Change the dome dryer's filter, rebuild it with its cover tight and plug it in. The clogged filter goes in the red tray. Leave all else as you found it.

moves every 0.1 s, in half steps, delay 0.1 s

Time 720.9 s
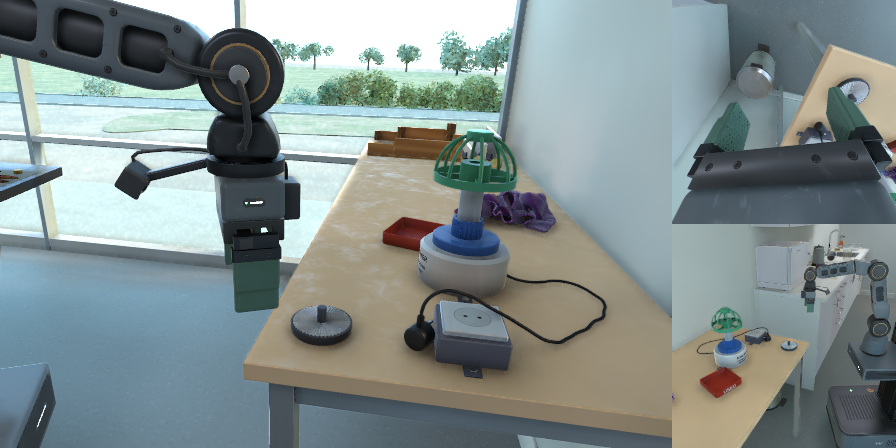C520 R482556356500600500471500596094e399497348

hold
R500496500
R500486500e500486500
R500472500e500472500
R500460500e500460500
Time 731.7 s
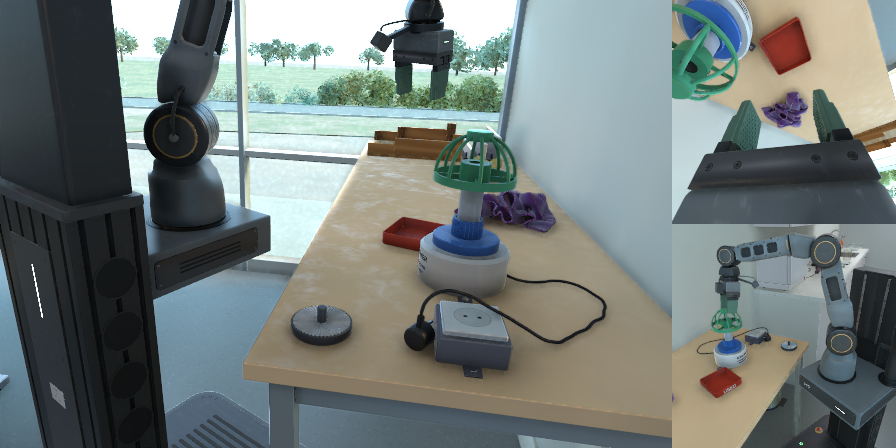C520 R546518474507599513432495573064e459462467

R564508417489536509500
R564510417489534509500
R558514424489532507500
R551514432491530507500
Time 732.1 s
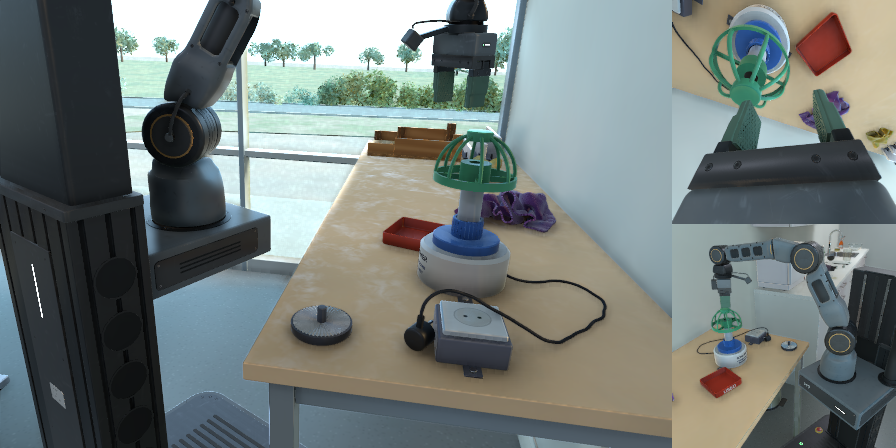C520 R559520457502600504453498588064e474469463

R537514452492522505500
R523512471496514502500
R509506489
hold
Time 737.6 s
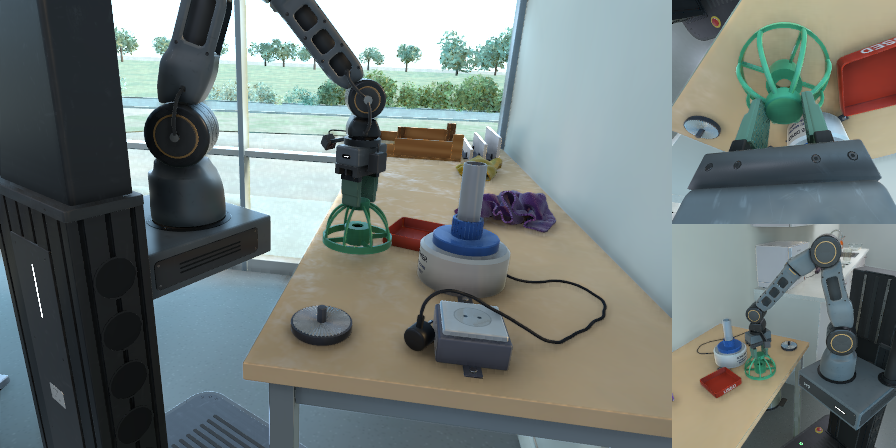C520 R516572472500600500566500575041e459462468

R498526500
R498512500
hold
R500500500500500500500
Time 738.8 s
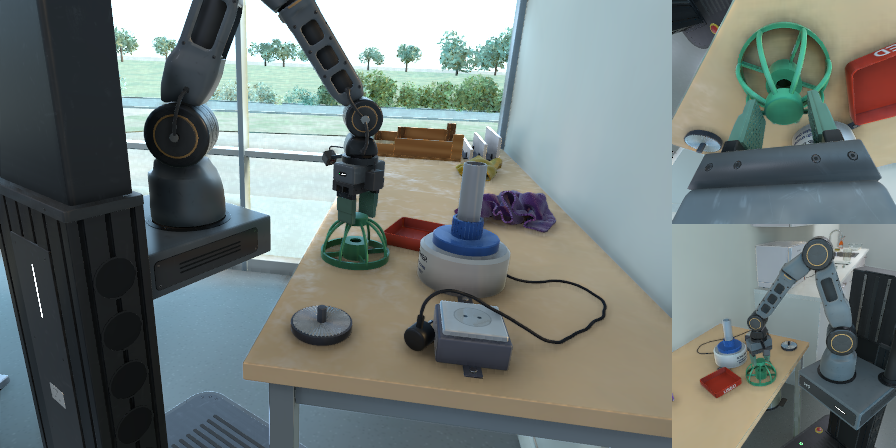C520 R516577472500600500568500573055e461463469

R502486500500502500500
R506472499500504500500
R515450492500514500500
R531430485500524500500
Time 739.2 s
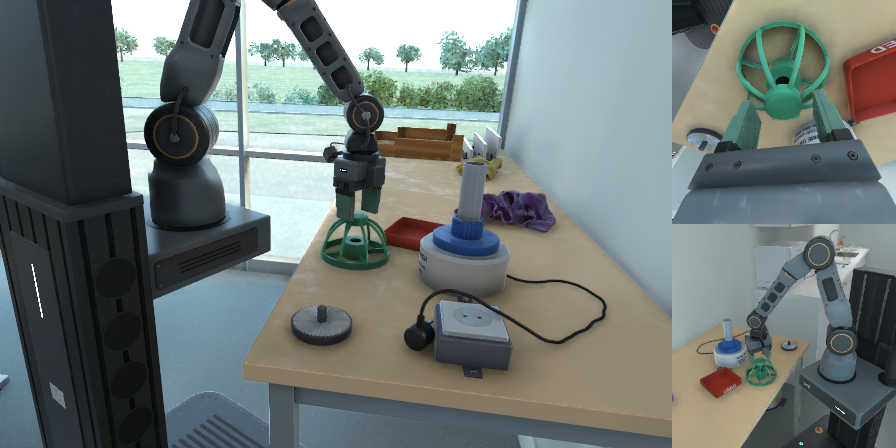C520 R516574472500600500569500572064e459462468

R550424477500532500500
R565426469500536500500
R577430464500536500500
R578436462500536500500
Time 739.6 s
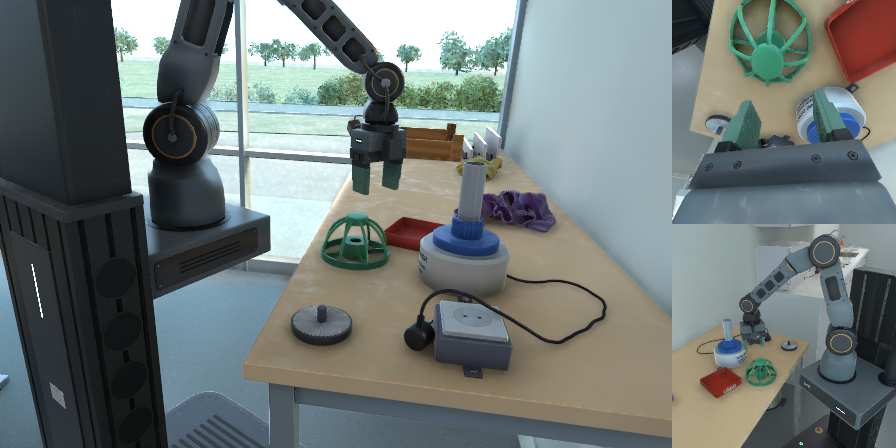C520 R528557466500600500585500553064e458462466

R581438463500536500500
R581440463498536500500
R582440461498536500500
R584446461500536498500
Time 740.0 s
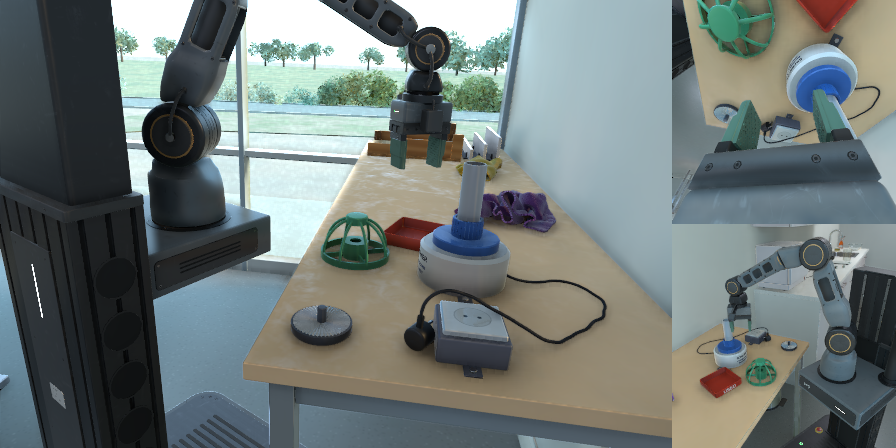C520 R545544459500600500596500529064e468466464

R588462459500536498500
R584484461500534500500
R559520472500526500500
R529548487500518498500
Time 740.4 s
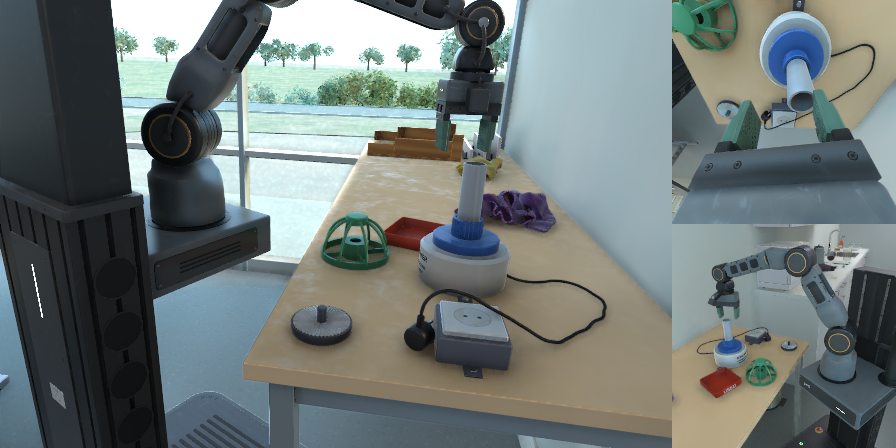C520 R563538450499600500600501504064e481474461

R508558497500510498500
R502552500500504498460
R500542500500500498460
R498532500500498500460
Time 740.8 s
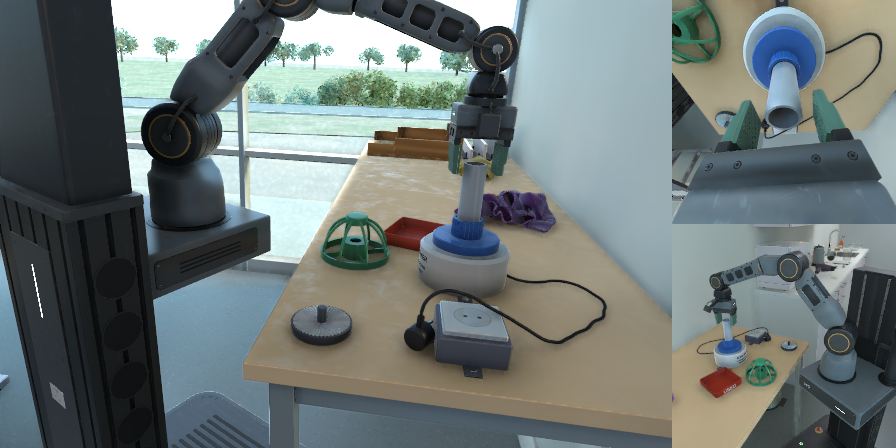C520 R565549449500600500600500497063e484476460

R500518502500498500460
R500506500500500500460
R500500500500500500460
hold
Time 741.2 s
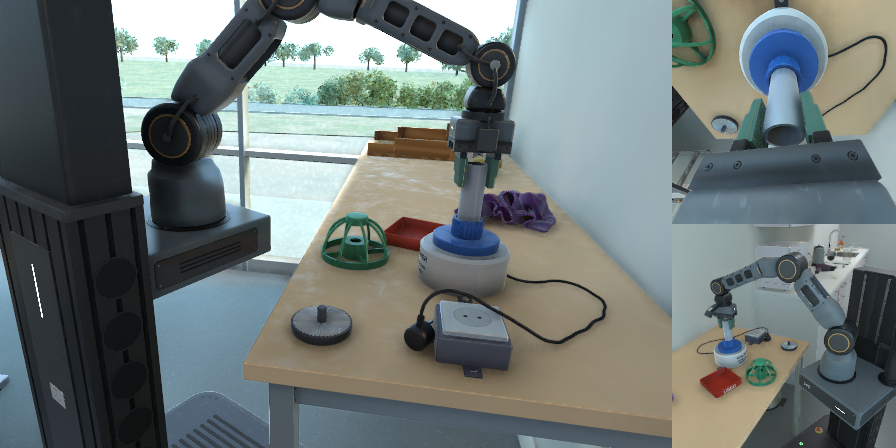C520 R565552450500600500600500498038e485477460

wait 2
R498490500
R498482500
R498470500
R498464500
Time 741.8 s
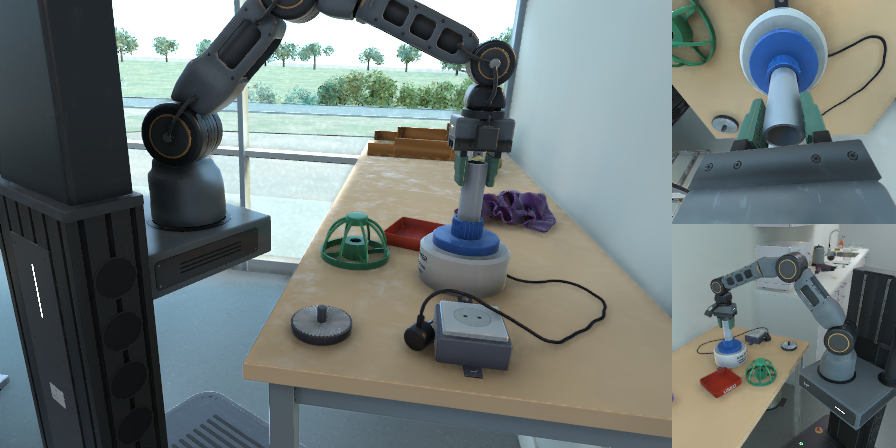C520 R565550450500600500600500498038e484476460

R500458500
R500456500
R498462500
R498474500
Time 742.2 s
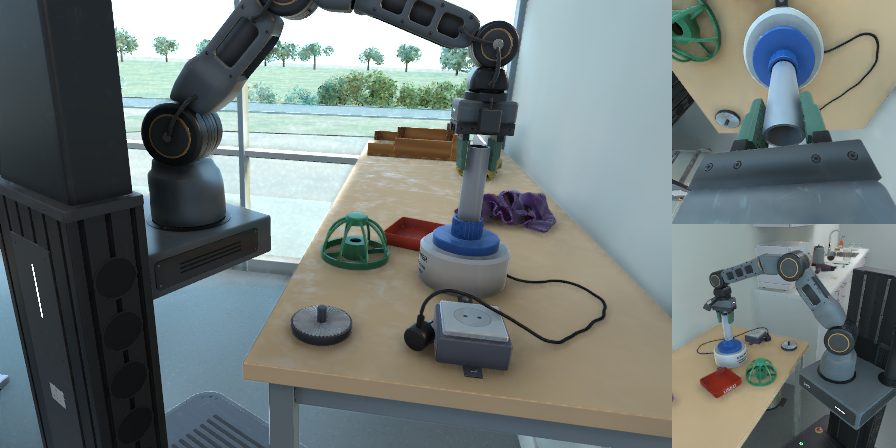C520 R565543449500600500600500498038e483475460

R500492500
hold
hold
hold
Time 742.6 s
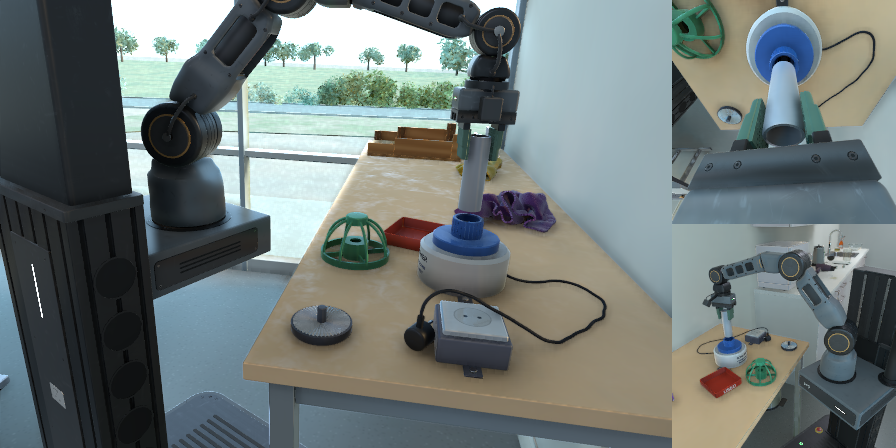C520 R565540449500600500600500498038e482475460

R495494507500504500500
R488488517500508500500
R470496537500514500500
R453512555500520500500
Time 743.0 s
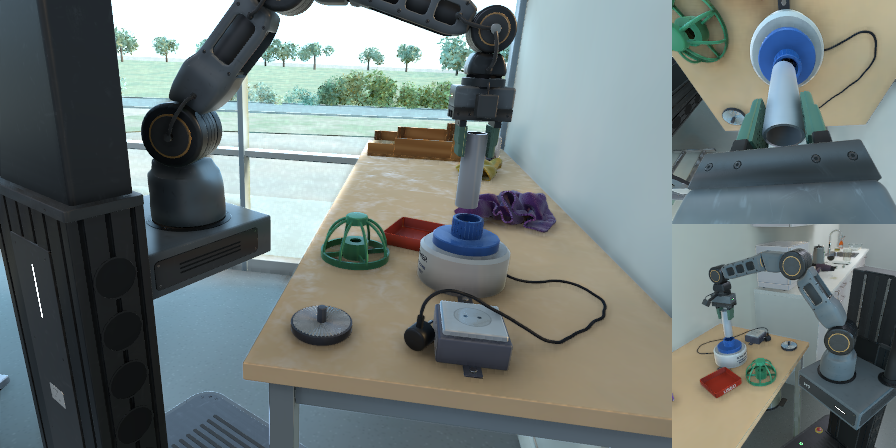C520 R563539452500600500600500494038e481474461

R443526566500526500500
R439534573500530500500
R437540575500530500500
R437542575500530500500
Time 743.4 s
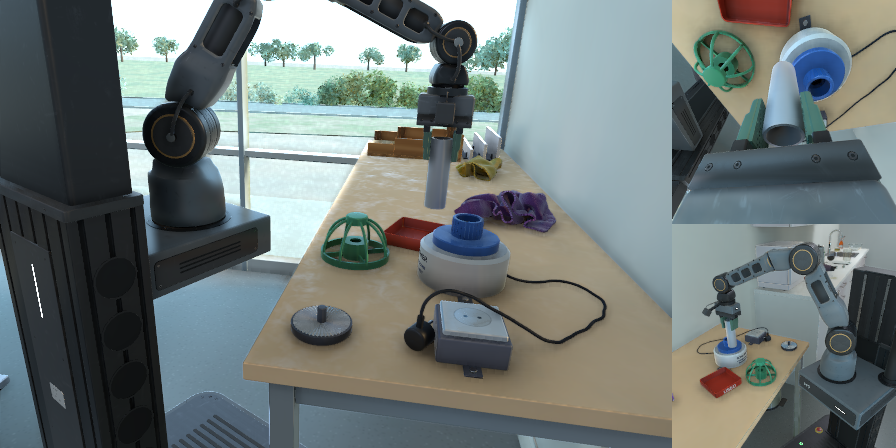C520 R551545466500600500597500475038e472468466

R437542575500530500500
R439542573500528500500
R439542573502528500500
R439542575502530500500
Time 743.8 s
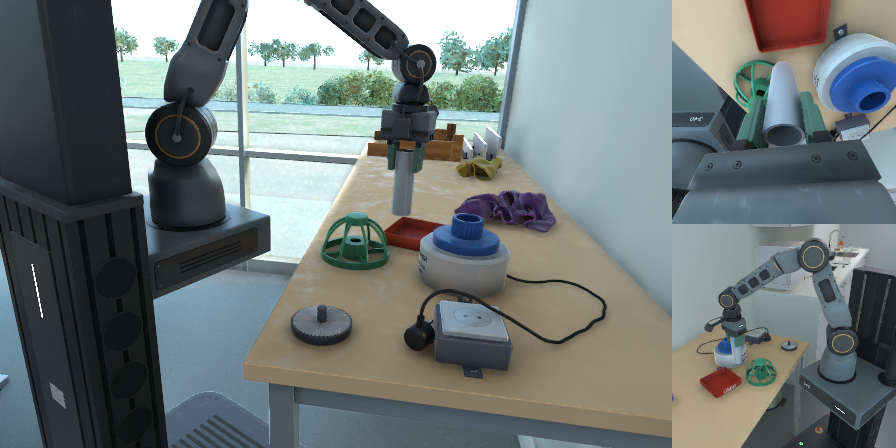C520 R537555482501600499589499455038e465464471

R437542575502530500500
R439542573500530502500
R439544571500530502500
R443546568500528500500
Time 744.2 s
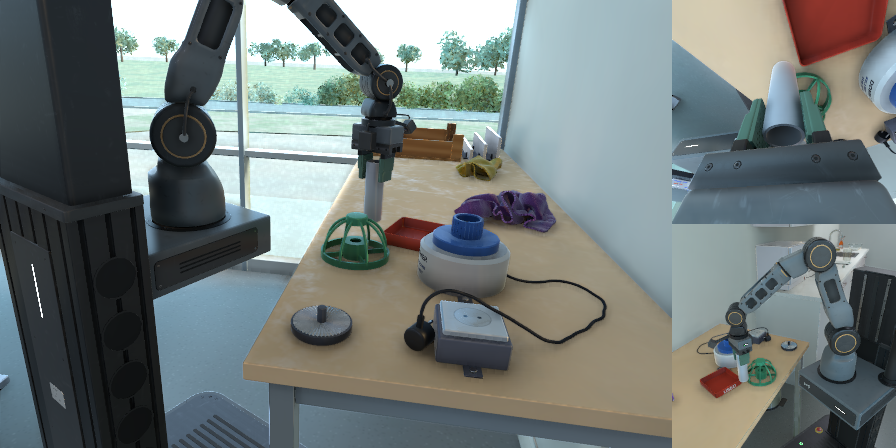C520 R523565499500600499575500434038e460463476

R455542553502522500500
R471538535502516500500
R488530515
R496524504
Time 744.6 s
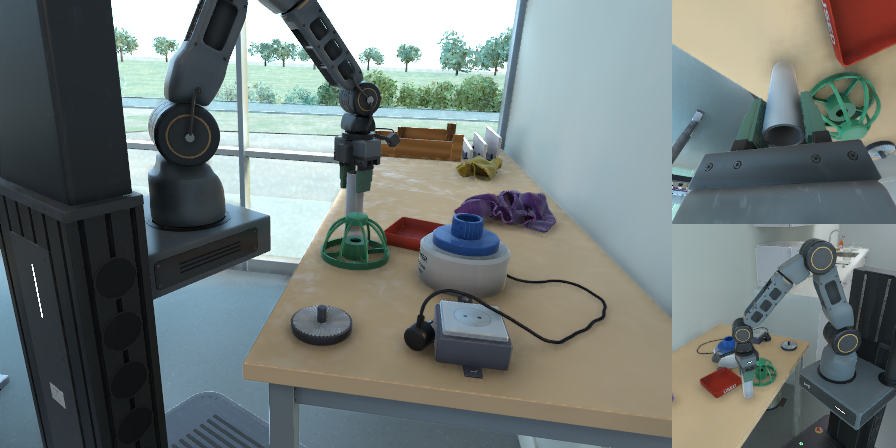C520 R516573507500600500567500425038e461464480

R498512500
R500504500
hold
hold
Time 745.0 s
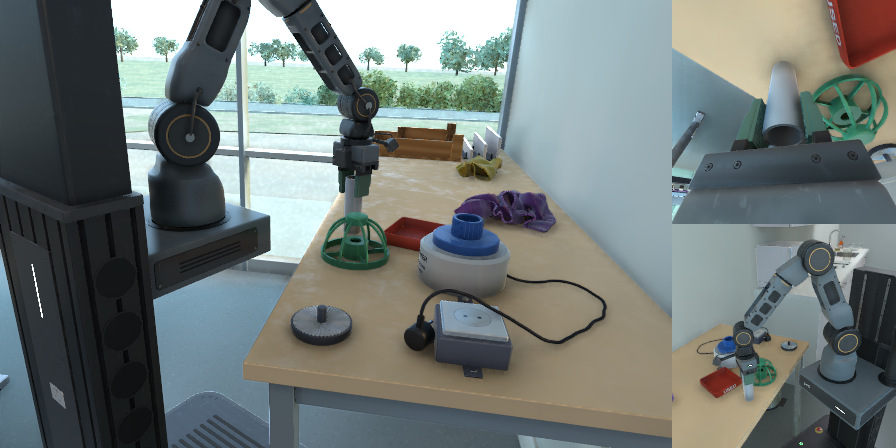C520 R516574507500600500567500425038e462465481

R500502500500500500514
hold
hold
hold
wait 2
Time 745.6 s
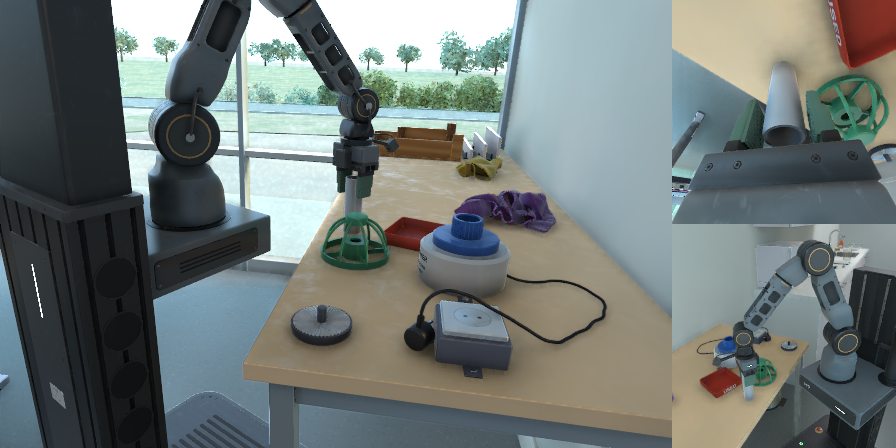C520 R516575507500600500567500425052e462465481

R500494500500500500522
R500482500
R502458500
R502432500500502500500
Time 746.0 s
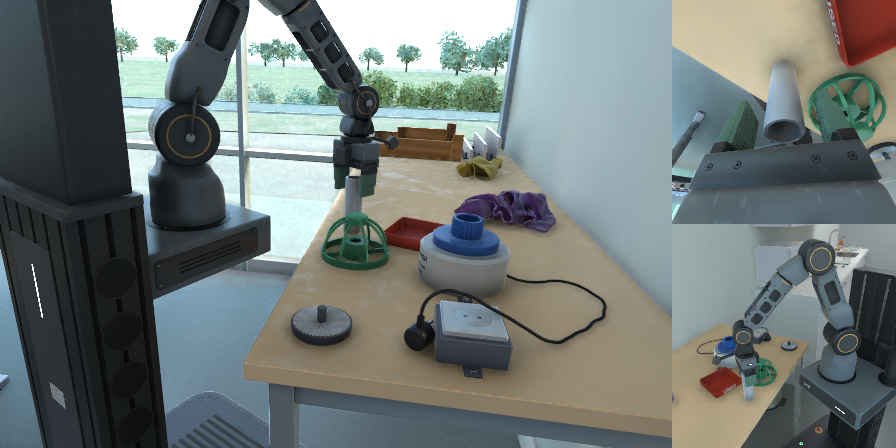C520 R516571507500600500567500425074e460464480

R514428482500506500500
R537444454500514500500
R559470430500522500500
R568488421500524500500
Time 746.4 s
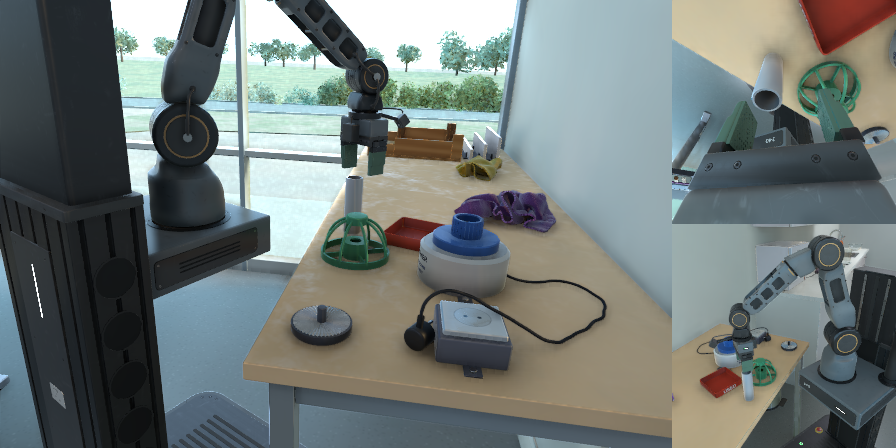C520 R523559499500600500559500420074e457462475

R570498416500524500500
R570504416498524500500
R570506416498524500500
R570508416500524500500
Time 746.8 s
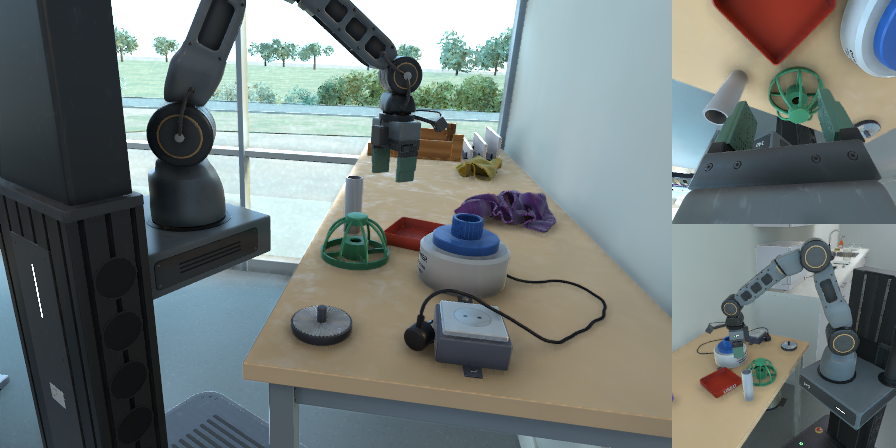C520 R535559484500600500546500411074e463464472

R572508414500524500500
R572508416498524500500
R570508418498522498500
R570512418500522498500
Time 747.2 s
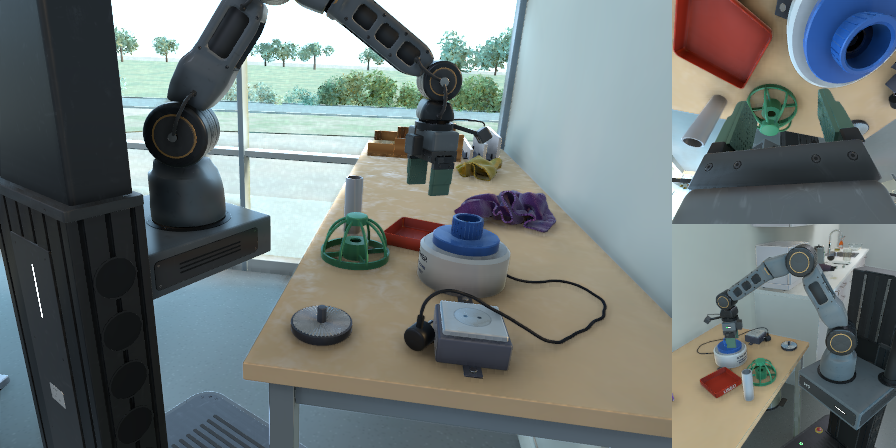C520 R552560464500600500529500404074e477471466

R566520421500522498500
R557530432500522500500
R541540453498516500500
R520548478498508500500
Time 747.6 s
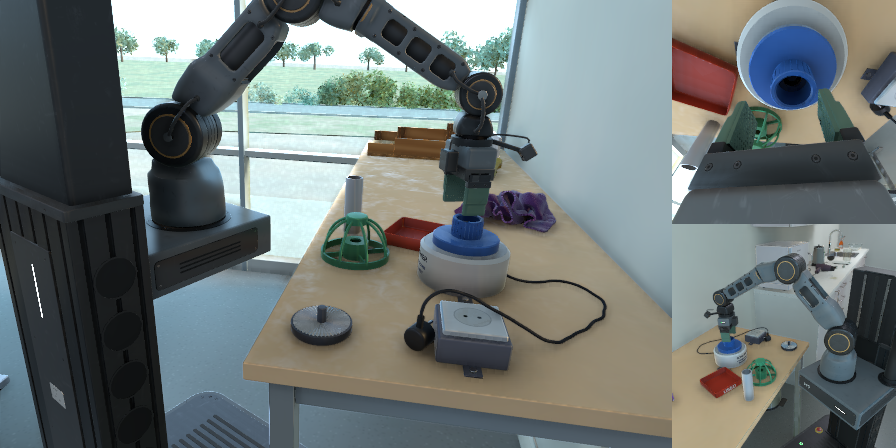C520 R564566450500600500514500401074e488480460

R506546495500502498460
R500538502500500498460
R500526502500500500460
R500512502500500500500
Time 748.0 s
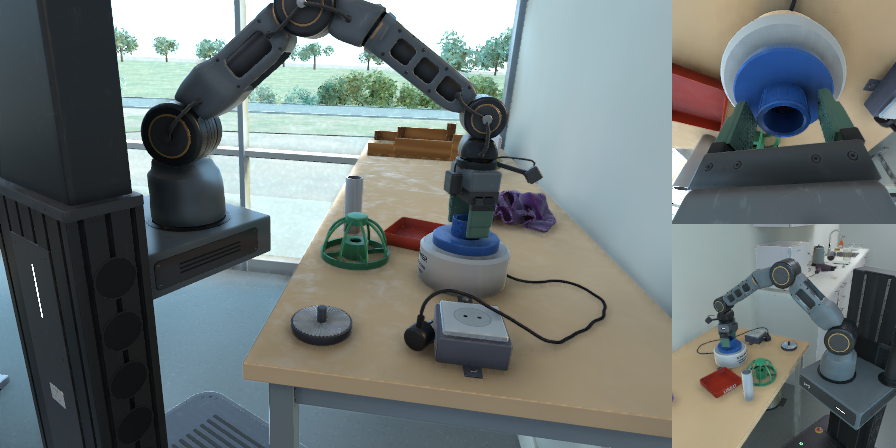C520 R565573449500600500513500401071e491483459

R498502500500500500460
R498498500500500500460
R498500500500500500490
R498500500500500500490
R498500500500500500490
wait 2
R498498500500484500500
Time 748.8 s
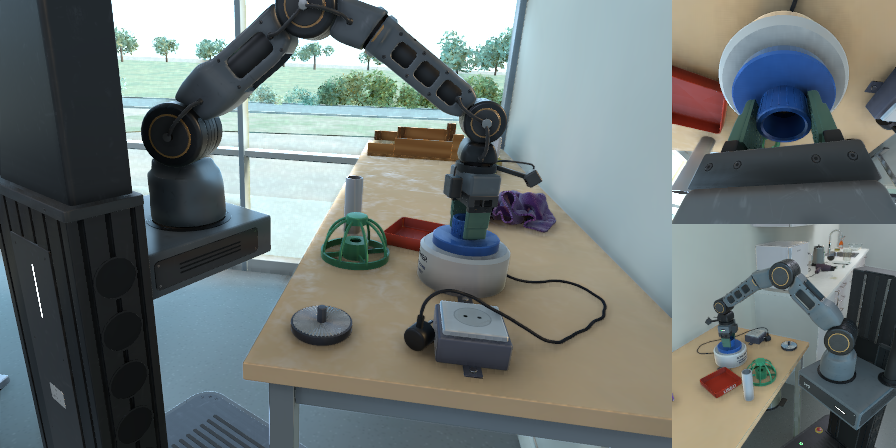C520 R565574449500600500513500401053e491483459

R498496500500464500500
R498496500500430500500
R498496500500402500500
R498496500500388500500
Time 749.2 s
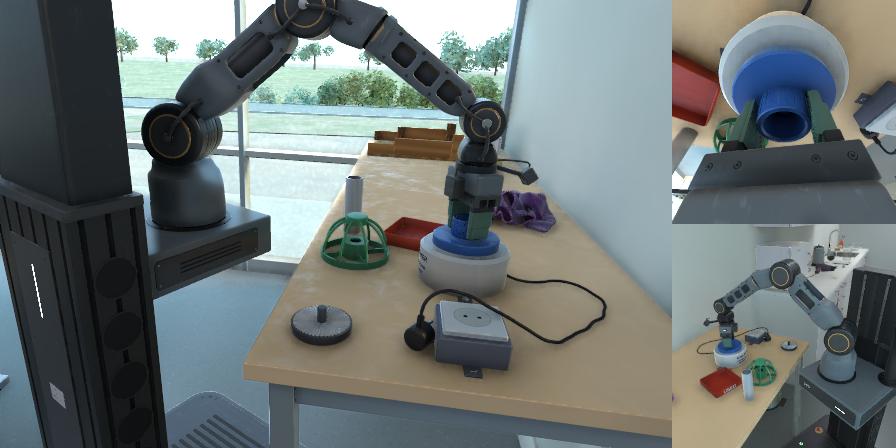C520 R565574450500600500546500411053e491483459

R498496500500384500500
R500496500500384500500
R500498500498386500500
R500498500498386500500
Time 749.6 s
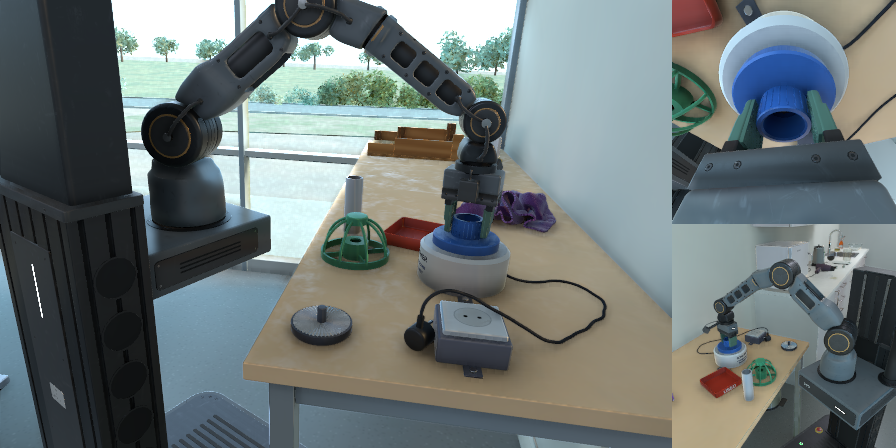C520 R565574450500600500597500475053e491483459

R500498500498386500500
R500498500498386500500
R500498500498386500500
R500498500498386500500
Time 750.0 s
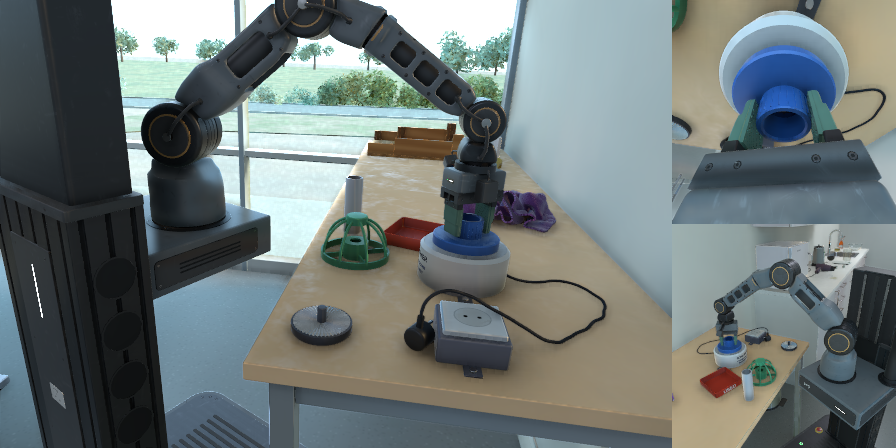C520 R565574450500600501584499554053e491483459

R500498500498386500500
R500498500498388500500
R500500500498386500500
R500500500498386500500
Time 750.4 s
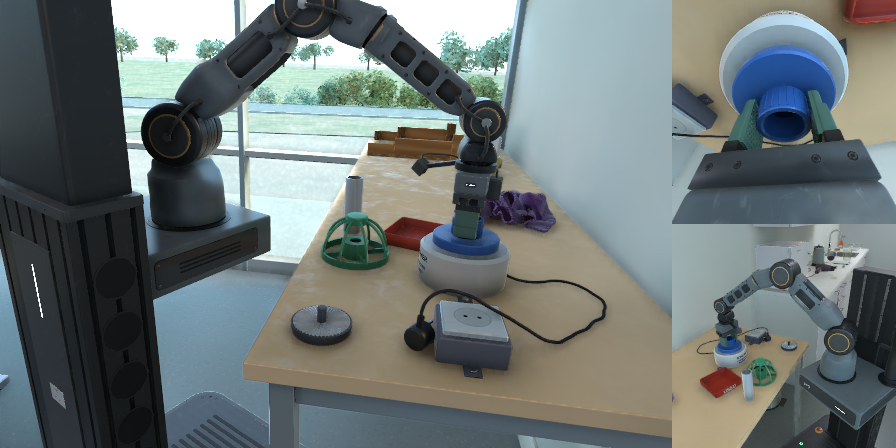C520 R565574450500600501527499596053e491483459

R500500500498386500500
R500500500498388500500
R500500500498388500500
R500500500498386500500
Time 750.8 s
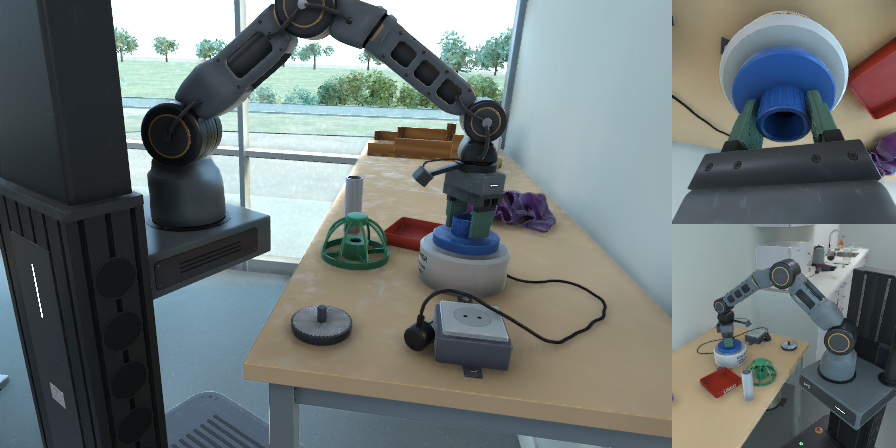C520 R565574449500600501440499580053e491483459

R500500500498386500500
R500500502498386498500
R500500502498386498500
R500502502498386500500
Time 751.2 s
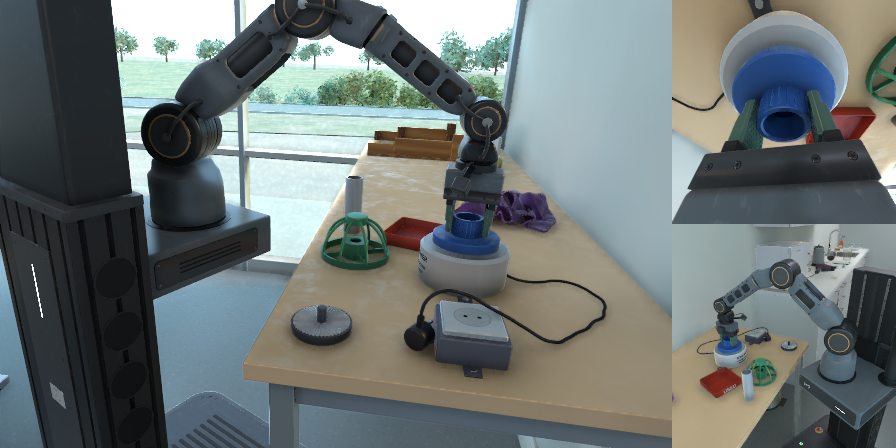C520 R565573449500600500400500509053e491483459

R500502502500388500500
R500502502500386500500
R500502502500392500515
R500500502500416500500
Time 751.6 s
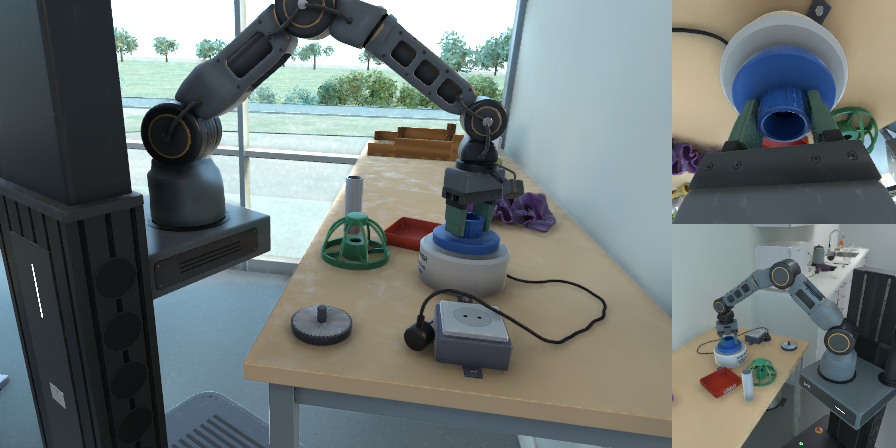C520 R565573449500600500426500433053e491483459

R500500500500448500500
R498500500500476500500
R498498500500492500500
R500498500
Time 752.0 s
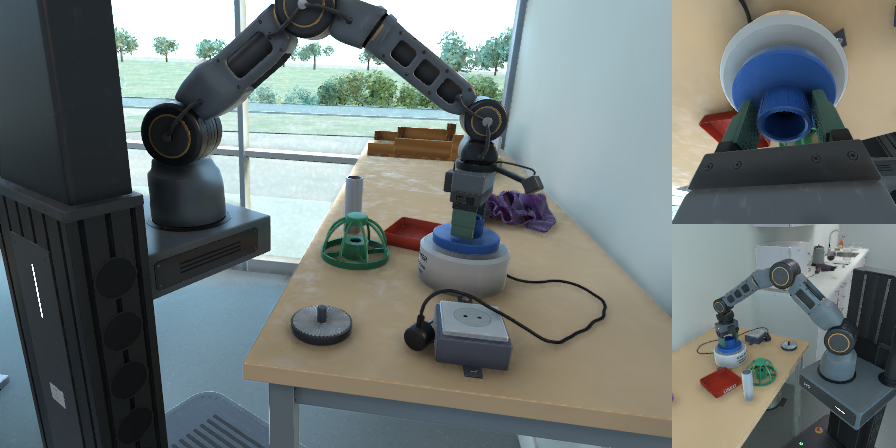C520 R565573450500600500452500412068e491483459

hold
hold
hold
R500500500500524500500
R500500500500550498500
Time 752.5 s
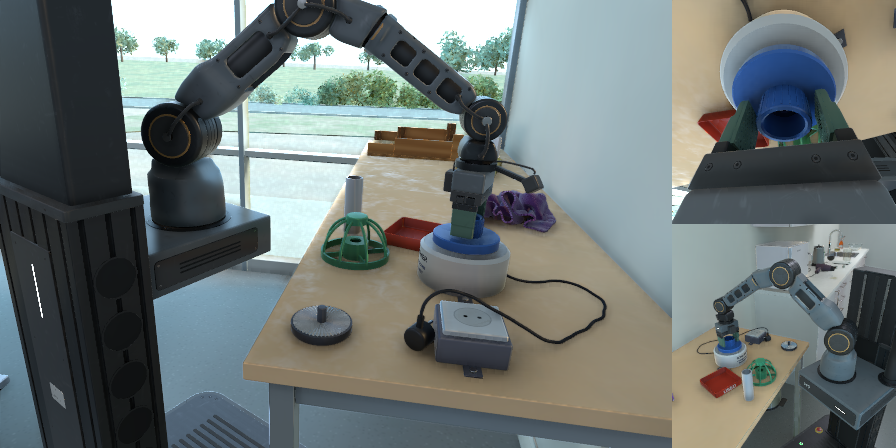C520 R565573450500600500451500413068e491483459

R500500500500578498500
R500500500500600500500
R500500500500612500500
R500500500500614500500
